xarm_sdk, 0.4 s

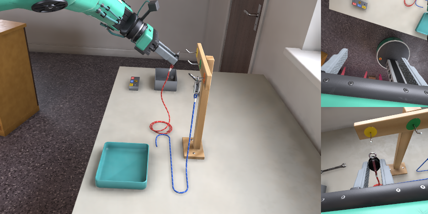R 730 186 277, 81 -9 -58, -11 -99 1, 23. L 503 422 519, 0 0 -100, 0 -100 0, 110. Camera 587 -657 607, 12 85 -51, 99 -10 6
right.set_servo_cartesian([730.5, 185.8, 276.5, 179.4, -54.3, -5.6])
right.set_gripper_position(177)
left.set_servo_cartesian([502.8, 421.7, 518.6, 179.9, 0.1, 0.0])
left.set_gripper_position(850)

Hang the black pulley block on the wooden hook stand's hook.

right.set_servo_cartesian([738.6, 183.6, 289.8, 178.6, -49.1, -5.0])
right.set_gripper_position(6)
left.set_servo_cartesian([502.6, 421.6, 518.7, 180.0, 0.0, 0.0])
